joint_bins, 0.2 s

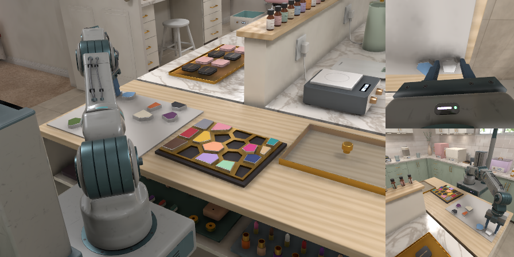R joints -48 67 4 34 -12 70 46, 579 543 31, 21 3 -98, -10 100 0, 50. Torso joints 479. Camera -381 -544 609, 71 53 -47, 57 -82 -5

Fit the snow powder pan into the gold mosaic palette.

128 129 128 128 128 127 128 116 128
